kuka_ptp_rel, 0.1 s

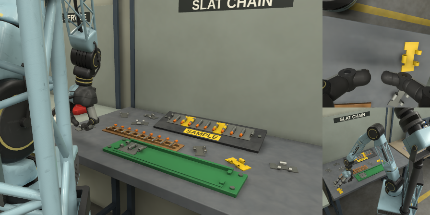R joints 26 22 15 128 11 26 -75, 573 -70 64, 12 16 -98, 59 78 20, 16, tips 0 -21 158, 30 124 157, 0 18 161, -30 124 157. Torso joints 504. Camera -375 -205 394, 95 -19 -26, -19 -98 2

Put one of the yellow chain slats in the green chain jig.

PTP_REL {A1 -2.25, A2 1.15, A3 -0.08, A4 -1.62, A5 -0.55, A6 0.69, A7 1.94}
GRIP(16.3)
